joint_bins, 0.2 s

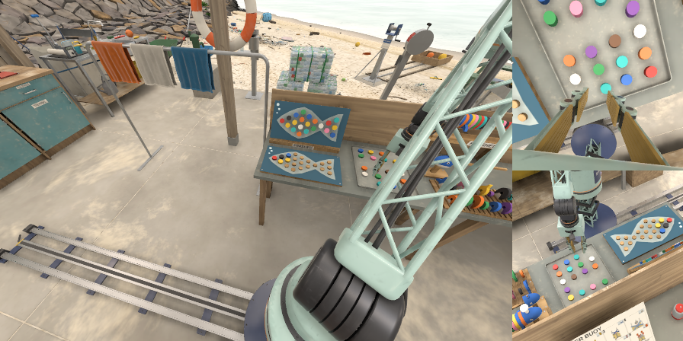R joints 70 43 108 2 29 -1, 290 -693 81, 1 1 -100, -95 -32 -2, 46. Torso joints 163. Base. Camera 50 173 772, 60 -32 -73, -46 -89 0

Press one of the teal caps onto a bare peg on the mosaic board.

132 133 126 128 125 124 67 128 128 128 128
